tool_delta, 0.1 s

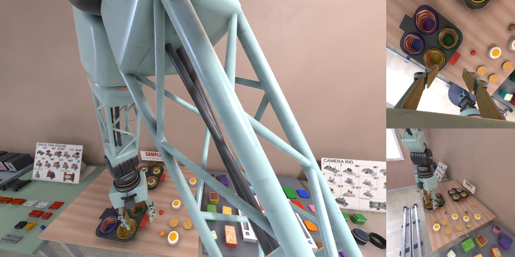R -245 635 350, 0 100 0, 95 0 32, 83. Base. Camera 1597, 0 44 90, 100 0 0

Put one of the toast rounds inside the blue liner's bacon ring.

R500519506500500496478 B500500500
